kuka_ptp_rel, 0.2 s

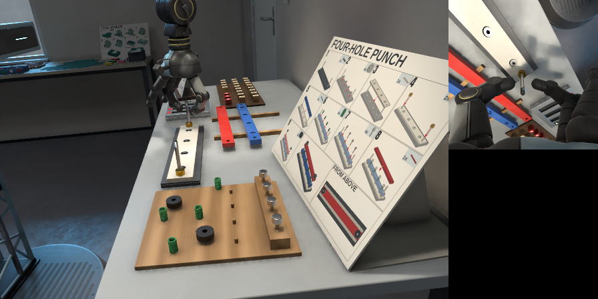R joints 0 46 17 117 -28 21 -106, 599 150 73, -3 3 -100, -82 57 5, 31, tips 0 -28 162, 30 122 159, 0 26 165, -30 119 162. Torso joints 590. Base. Camera 768 -801 360, -7 91 -40, 100 4 -8

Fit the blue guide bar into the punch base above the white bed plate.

GRIP(127.4)
SET_thumb({thumb_x 0.0, thumb_y -42.0, thumb_z 6.5})
SET_index({index_x 0.0, index_y -21.5, index_z 12.1})
SET_middle({middle_x 0.0, middle_y 43.8, middle_z 6.5})
SET_ring({ring_x 0.0, ring_y -17.3, ring_z 10.7})
